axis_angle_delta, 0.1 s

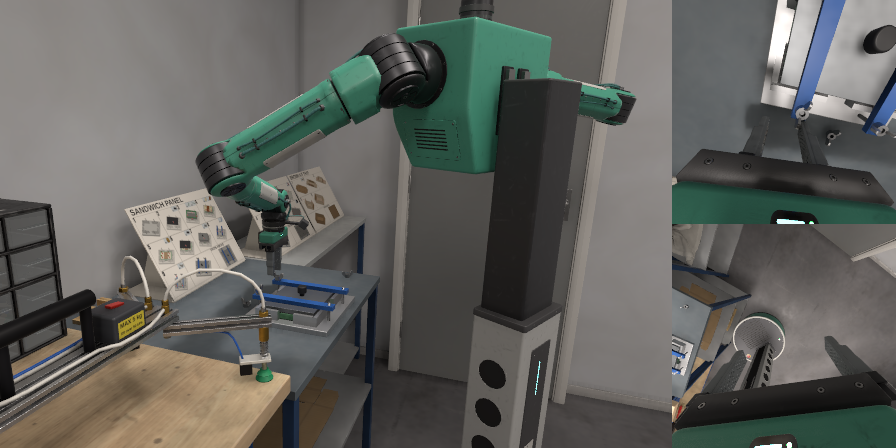R 285 -487 462, -1 0 -100, -35 -94 0, 110. L 541 212 84, -1 0 -100, -54 84 1, 41. Base. Camera -576 971 550, 72 -65 -24, -67 -75 2

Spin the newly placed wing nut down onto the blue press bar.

right position: 0.0 0.0 0.0; rotation: 0.10 -0.99 -0.07 0.1
left position: -0.3 -2.1 0.0; rotation: 0.08 -0.95 -0.31 0.2; gripper: 4.0
base: 0.0 0.0 0.0
